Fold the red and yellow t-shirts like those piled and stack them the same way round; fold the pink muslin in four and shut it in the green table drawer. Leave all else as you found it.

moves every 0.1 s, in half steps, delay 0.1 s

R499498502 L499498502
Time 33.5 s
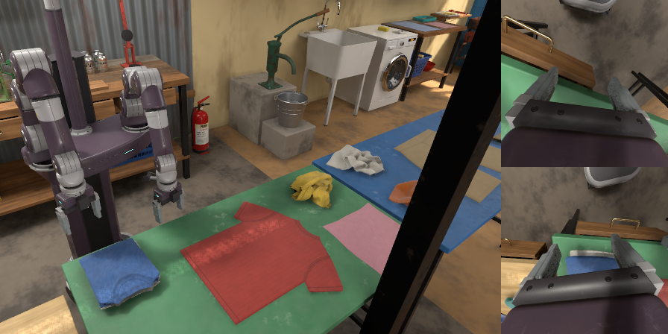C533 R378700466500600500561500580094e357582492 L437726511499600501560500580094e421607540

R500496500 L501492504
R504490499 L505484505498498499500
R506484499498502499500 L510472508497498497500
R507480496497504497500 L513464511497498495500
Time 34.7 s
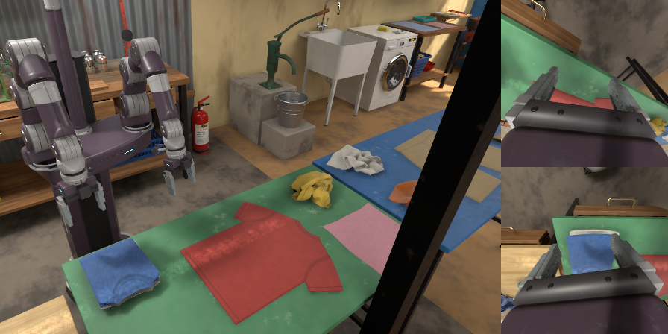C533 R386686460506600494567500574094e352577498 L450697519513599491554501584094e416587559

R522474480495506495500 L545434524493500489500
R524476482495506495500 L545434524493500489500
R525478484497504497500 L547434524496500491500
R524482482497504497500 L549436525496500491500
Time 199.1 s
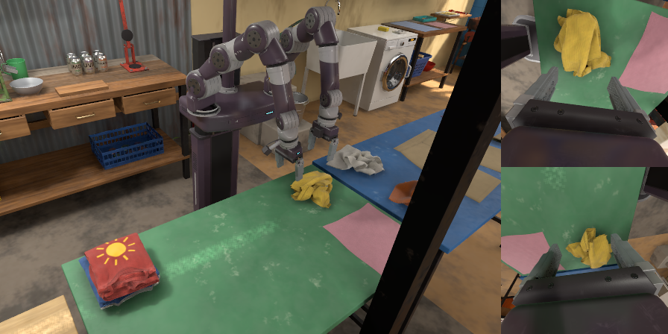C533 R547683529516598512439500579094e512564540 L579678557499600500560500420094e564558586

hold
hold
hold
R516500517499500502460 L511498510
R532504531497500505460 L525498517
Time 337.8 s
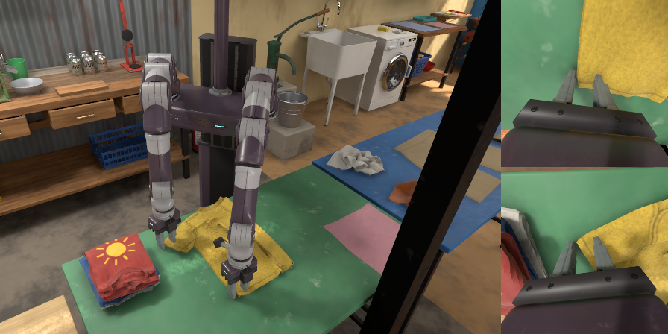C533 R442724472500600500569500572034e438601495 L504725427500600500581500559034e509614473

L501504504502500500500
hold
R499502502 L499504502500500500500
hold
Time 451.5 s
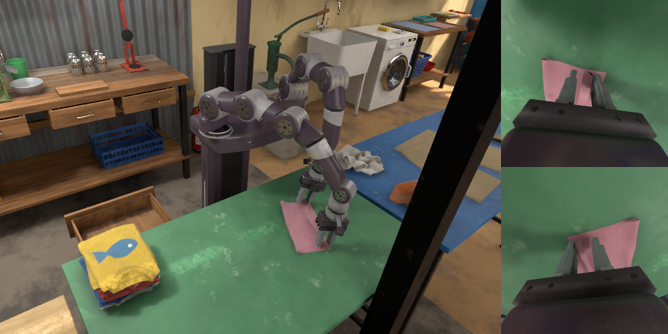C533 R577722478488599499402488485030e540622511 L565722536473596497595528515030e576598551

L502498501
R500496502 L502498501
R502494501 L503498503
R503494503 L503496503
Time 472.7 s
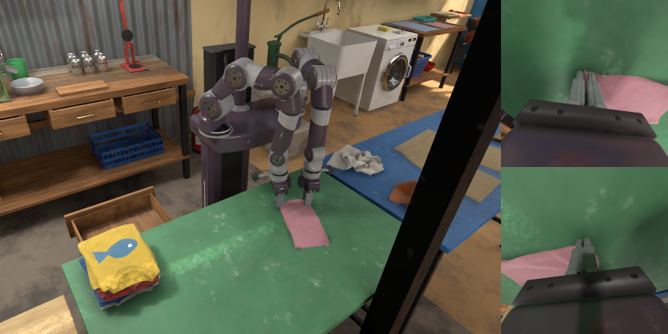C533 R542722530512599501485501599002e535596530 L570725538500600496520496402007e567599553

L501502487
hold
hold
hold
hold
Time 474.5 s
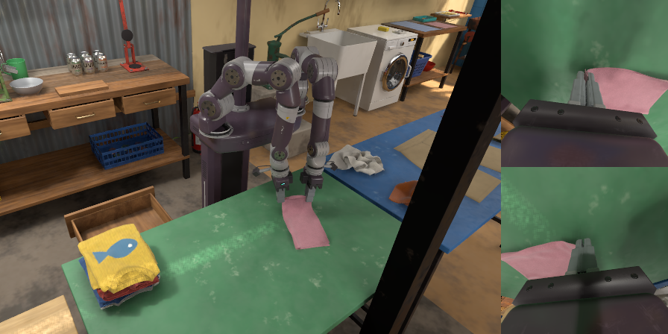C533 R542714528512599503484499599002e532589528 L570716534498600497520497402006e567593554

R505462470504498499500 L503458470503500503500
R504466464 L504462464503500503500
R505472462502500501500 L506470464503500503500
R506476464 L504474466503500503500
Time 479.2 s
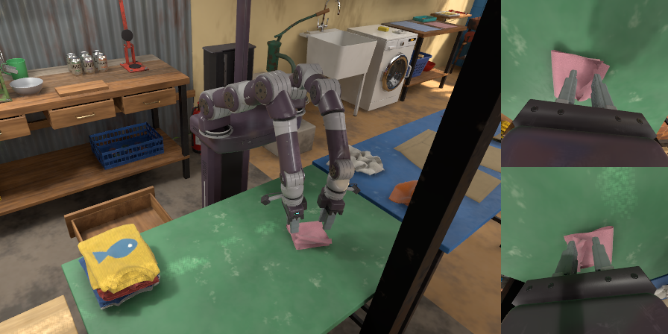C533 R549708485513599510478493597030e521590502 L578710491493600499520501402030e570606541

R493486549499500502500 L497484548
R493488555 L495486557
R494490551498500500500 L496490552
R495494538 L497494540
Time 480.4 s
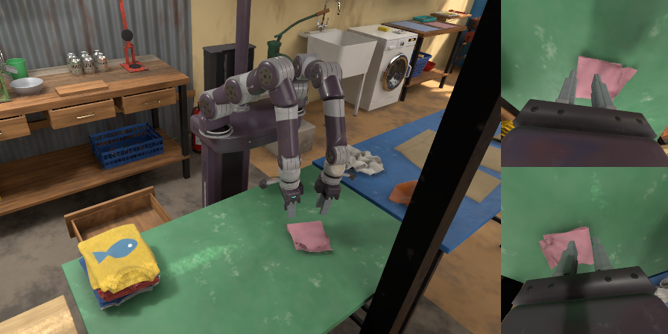C533 R547705498512599508478495598030e524583510 L577706504493600499520501402030e570595547

B533500500
R503502497 B527500500
B514500500
hold
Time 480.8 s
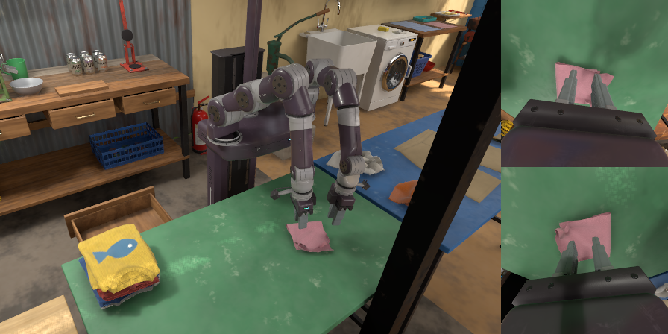C533 R556706486512599509478494597030e532583499 L586707492492600500520502402030e578595537

hold
hold
hold
hold
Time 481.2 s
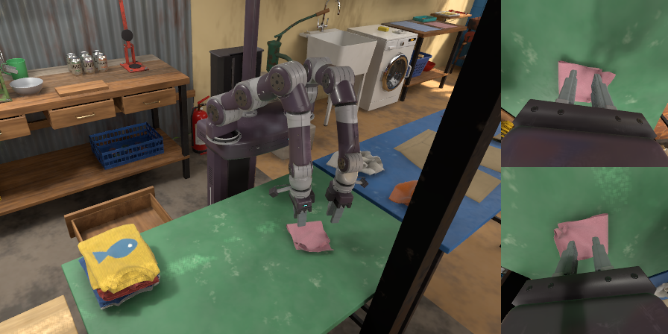C533 R555705488512599508478495598030e532583499 L585706494493600499520501402030e578594537

hold
hold
hold
hold
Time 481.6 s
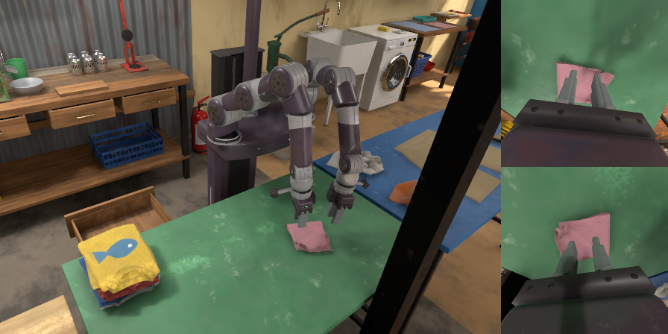C533 R555705487512599508478494597030e532583499 L585706493493600500520501402030e578595537

R500504492500502500504 L498504490500502500514
R500508482500504500500 L495506481500504502500
R498512474499506502500 L492510473500504502500
R497512470499506502500 L490512467500506502500
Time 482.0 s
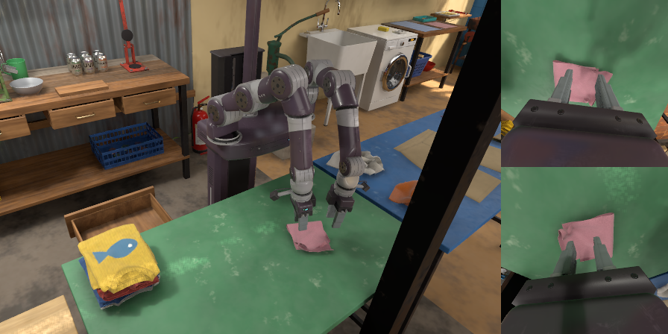C533 R555706484512599508480494598034e532584498 L585707490492600500518502402044e578597535

R496514468500506502500 L492512465500506502500
R496514468499506502500 L490512465500506502500
R498514467498508500500 L490512465500506502500
R499514469498508500500 L492510467500506502500
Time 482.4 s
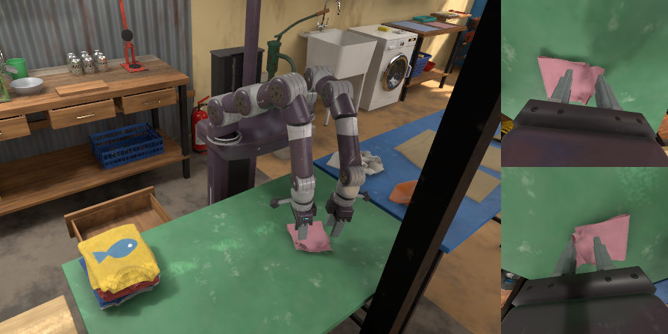C533 R555710477510599507485494599034e532588493 L583711482490600502513503401044e577604531

R498510474499506502500 L493510471500506502500
R497508480 L494508477
R500504490498502500500 L497504488498502500500
hold
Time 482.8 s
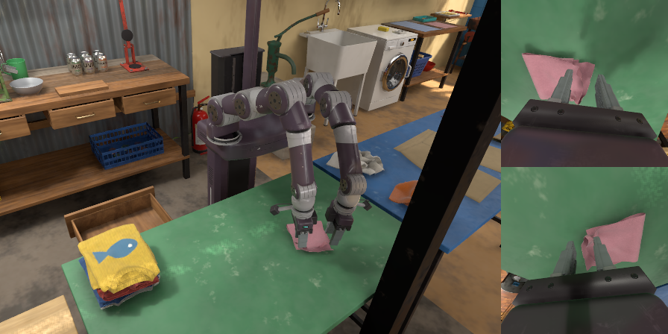C533 R555713471510599507489494599034e531592490 L581713476489599503510504401044e577611527

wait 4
R500498502
hold
hold
R501504506501500496500 L497506503500500500508
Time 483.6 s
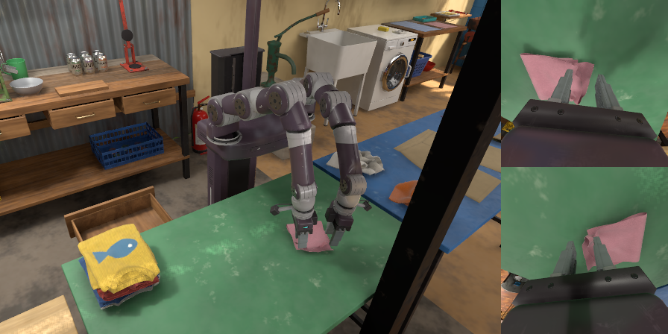C533 R555713471510599506490495599034e531592490 L581713476489599503509504401044e577612527

R505508511501500494500 L493514504
R505512511500500492500 L491520504500500498500
R503516512502500489500 L491524506
R500516510502500491500 L493522506500500498500
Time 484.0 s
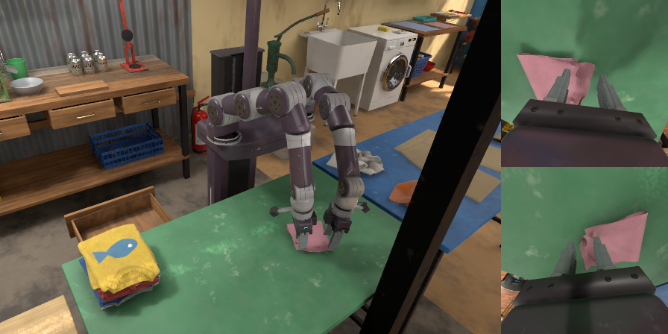C533 R556715472514599507489495599034e531594489 L580716476490599503509504401052e576614527

R501516506501500494500 L497520505
R501516504499500496500 L499518504
R501516504 L499516502
R501514504500500498500 L499510502
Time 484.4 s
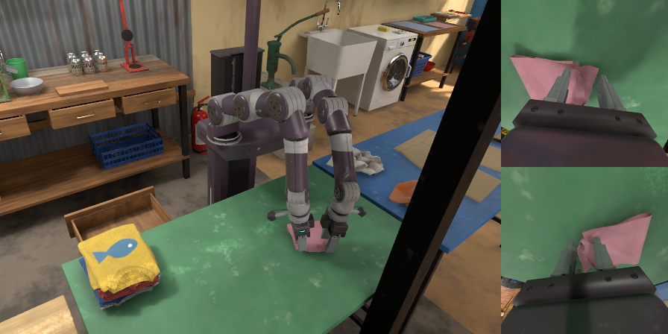C533 R556719473519598507489495599034e531597488 L579721477491600503509504401052e575617526

R500510502 L499508502
R500506502500500498500
hold
hold
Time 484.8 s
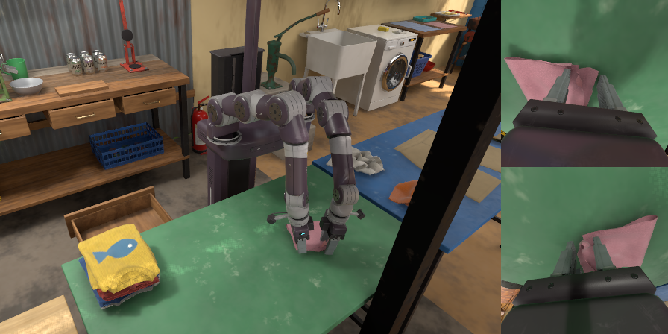C533 R557721474520598507489495599034e532599487 L579723477491600503509504401052e575619526

hold
hold
R499500504500500500466 L500502502500500500460
L501504504500500500460
R499500504 L501502504500500498460
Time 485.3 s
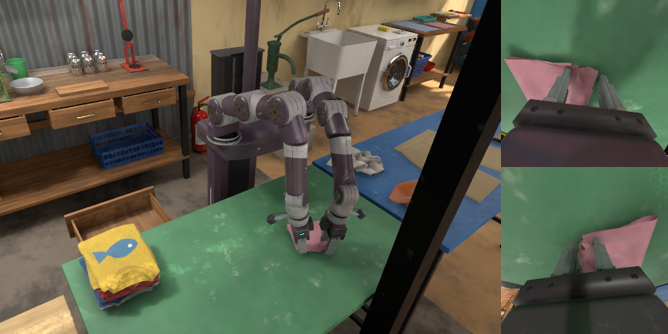C533 R557722474520598507489495599019e532600487 L579724477491600503509504401040e575619526

hold
L499498502500500500500
hold
hold
hold
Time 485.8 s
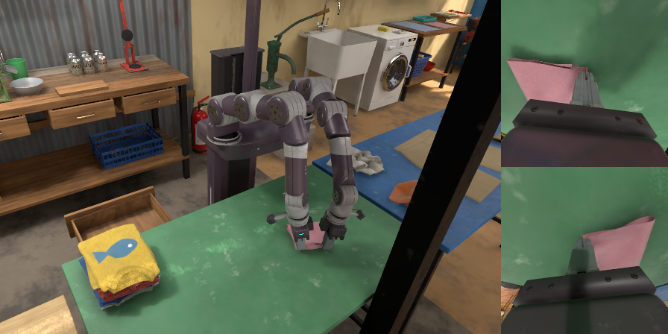C533 R557722474520598507489495599002e532600487 L579724477491600503509504401002e575619526

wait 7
R497492505498500500500 L499490506
R496484509 L500482510
R495480512499500502500 L499478513498500500500
R493478512 L499476513
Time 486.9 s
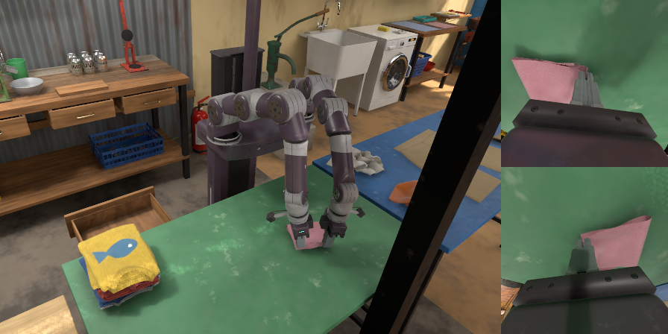C533 R556720475520598507489496599002e532598488 L579722478491600502509503401002e575617526

R493478512499500502500 L499474515
R495478512 L499474513500498500500
R495480512498500500500 L499478513498498500500
R494484510 L501482512
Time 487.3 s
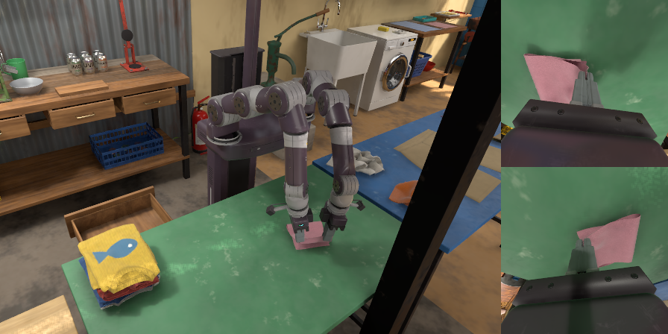C533 R555715476519598505489497599002e531593490 L579717480491600501510502401002e575610528

R496490507 L501488506
hold
hold
hold
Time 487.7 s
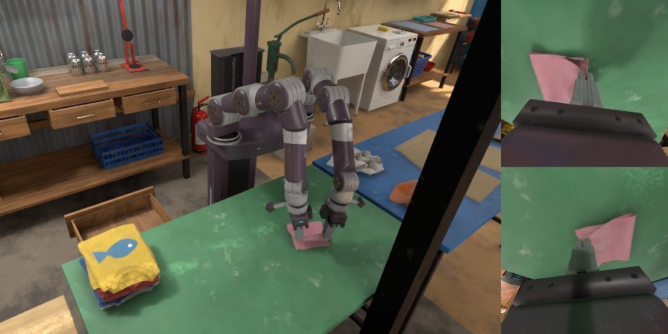C533 R555713477519598505489497599002e531591491 L579715481490600501510502401002e575608529

R498494507 L502490508500500498500
R497488511500498502500 L501484512
R498482517 L500480518500498498500
R499478523500498500500 L499476523
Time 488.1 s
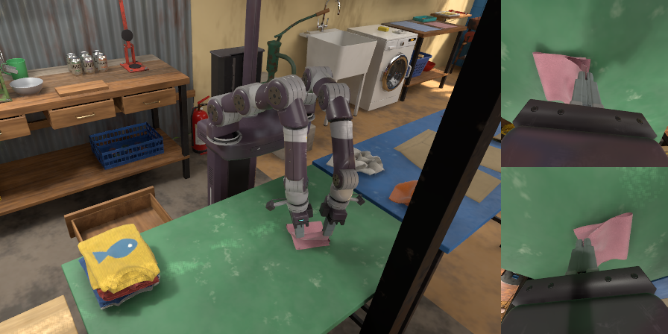C533 R555711479518598506488496599002e531590492 L578713483491600500511501401002e575606530

R498474527500496500500 L499470529502496500500
R497470532500496502500 L498466533
R497466538500494502500 L497464540502496500500
R498464542500494500500 L496462544500496500500
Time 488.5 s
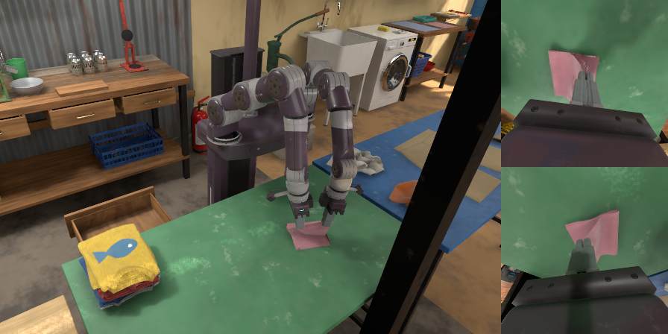C533 R555705484518598506486497599002e530584496 L578707489492600500513501401002e574598534

R498464544500496500500 L495462547500496500500
R497464546498496500500 L495462548498496500500
R495468547496496499500 L495466548498496499500
R495474547496496499500 L495472548498496499500
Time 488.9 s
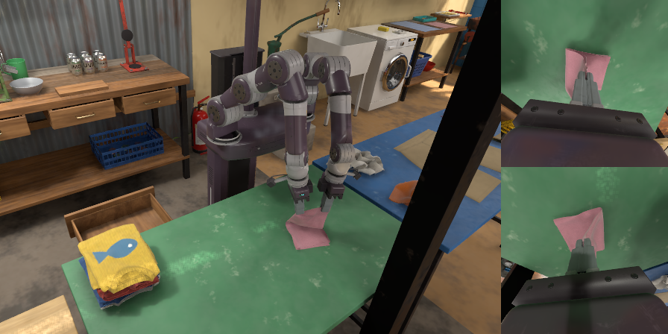C533 R554697493518598505483498598002e529576504 L577699499492600498516500401002e573587541

R496486542 L495484547498496500500
R498496542498496500500 L496494544498494500500
R497500540496494501500 L498498542498494500500
R494500536496494499500 L497500540498494500500
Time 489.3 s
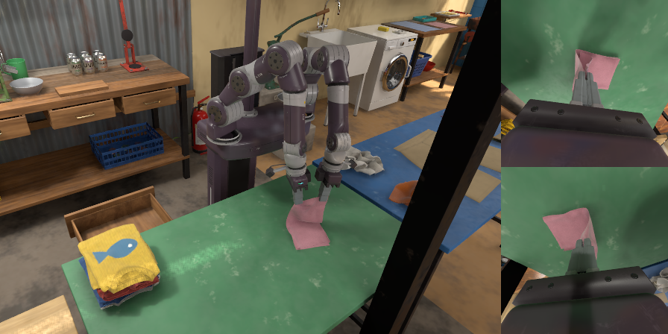C533 R554695502518598502480501598002e529571512 L576696509492600496520497402002e573580548

R496500534496496499500 L496500536498494500500
R495502530496496501500 L495500532498496499500
R496506526 L498504527
R497510521500498500500 L497510523500498500500
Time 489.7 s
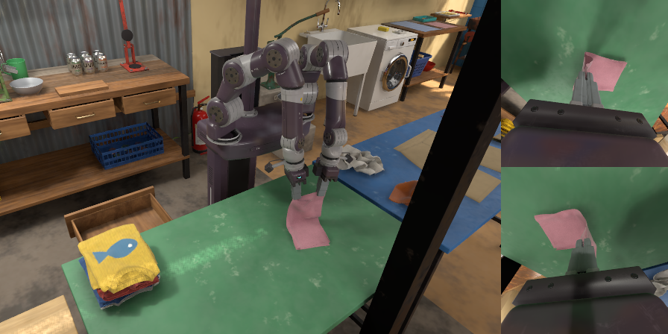C533 R553695509518598500477505597002e527572519 L575696516493600494523496403002e572577552

R498514517 L498514517500496502500
R497514513500498500500 L497516515
R497512503502498500500 L499514504502498500500
R498512492 L500512492
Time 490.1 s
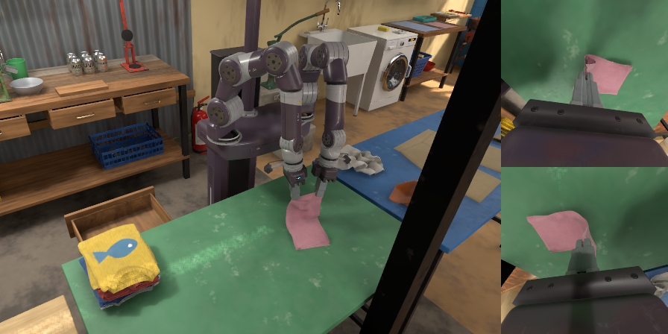C533 R553698512518598500475504597002e527575521 L575700519492600494525496403002e573579552

R501512477502498500500 L501510477502500500500
R502510465502498500500 L502510467504500499500
R503512460504500501500 L503512460504500501500
R504516458506500501500 L502516458504500501500
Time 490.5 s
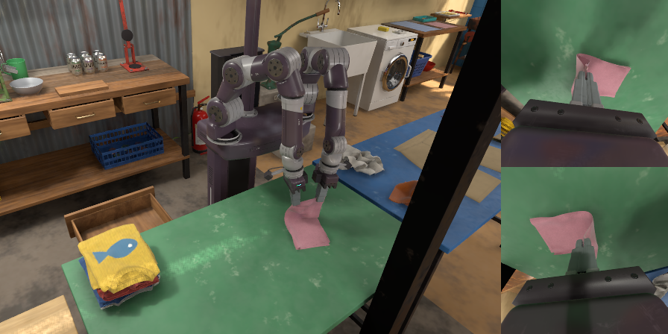C533 R553701506518598503475502597002e529577516 L576702513492600497525499403002e573582547

R504522456508498500500 L504522458508502500500
R504526456510498500500 L504526456510502500500
R503532454510498500500 L503530454511500502500
R503534454510498500500 L503534454511500502500
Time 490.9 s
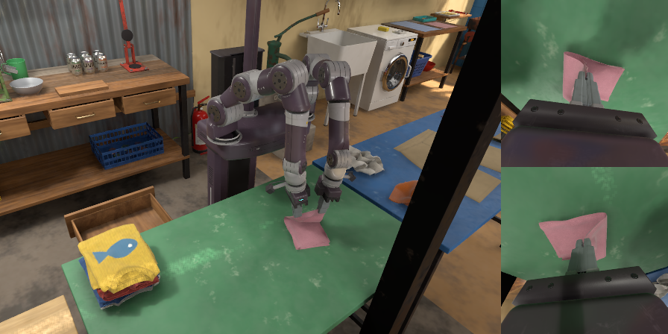C533 R554707496517598511473494596002e533582503 L577708503491600505524507403002e574591539

R504532456510498500500 L502534458510500500500
R503530460509498502500 L503532460508500500500
R502528465506498501500 L504528464506500501500
R503526470506500501500 L503524470506500501500
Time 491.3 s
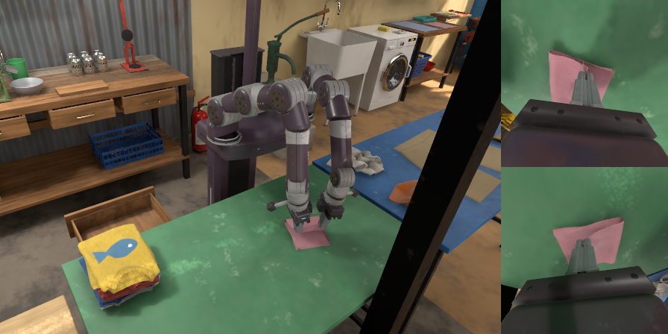C533 R555715487516597519472486595002e533592492 L578716494491599513524515404002e575604531

R503520477504500501500 L501520477504500501500
R502516481504498499500 L502518481504500499500
R501512485 L501512487
R498508492502500500500 L500508492502502500500
